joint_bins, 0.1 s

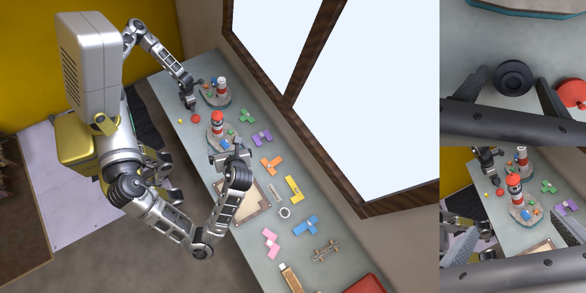R joints 43 46 -11 117 -78 97 -27, 391 -166 360, 10 73 -67, 99 -14 0, 110. L joints 71 59 -109 110 -114 61 62, 351 267 15, 0 0 -100, 6 -100 0, 75. Torso joints 438. Base. Camera 253 -471 1175, 13 36 -92, 94 -34 0

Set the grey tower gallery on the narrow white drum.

128 128 128 128 128 128 128 255 128 127 128 128 128 128 129 120 128 128 128 128
